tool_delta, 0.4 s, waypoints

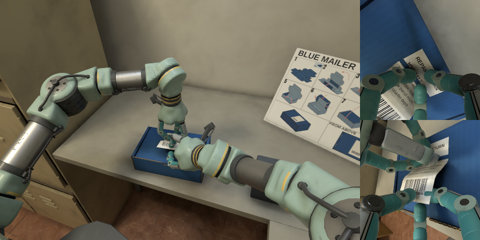R -42 511 467, -49 56 67, 32 83 -46, 13, tips 0 -15 147, 13 7 146, -12 7 146. L -42 533 549, 1 100 2, 26 -2 96, 13, tips 0 15 144, 13 -7 144, -13 -7 144. Base. Camera 615, -3 64 77, 100 5 0

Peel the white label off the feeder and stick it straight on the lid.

R488508487500500500509t500496500i507504501m495502500 L501499507502500500519t500511505i508495503m493495503 B500500500
